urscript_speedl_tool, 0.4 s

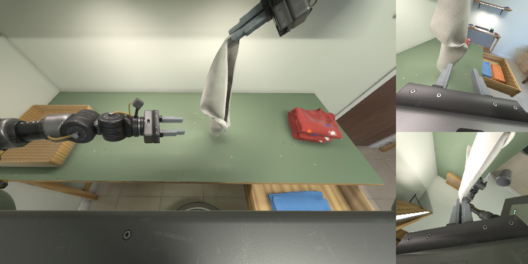R 87 116 361, -77 63 7, 40 57 -71, 3. L -64 375 295, 95 24 20, 21 0 -98, 45. Base. Head 0 54. Camera 1384, 0 81 58, 100 0 0

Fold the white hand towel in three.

speedl(in_tool([-0.013, -0.004, -0.009, -0.06, 0.05, -0.56]), a=5) # right
rq_move(255) # right
speedl(in_tool([0.000, 0.000, 0.000, 0.00, 0.00, 0.00]), a=5) # left
rq_move(152) # left
set_base([0.000, 0.000, 0.000])
set_head([0.00, 0.00])
